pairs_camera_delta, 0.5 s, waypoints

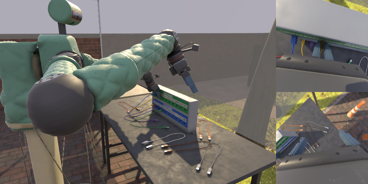R 220 -26 755, 51 83 21, -7 28 -96, 110. L 159 32 1430, 48 76 44, 41 25 -88, 13. Base. Camera 590, -2 -96 -28

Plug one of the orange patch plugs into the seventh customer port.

R: position x=+0 y=+0 z=+0 rotation rx=+0.0 ry=+0.0 rz=+0.0 | L: position x=-1 y=+1 z=+0 rotation rx=+0.2 ry=+0.1 rz=-0.3 grip=+11
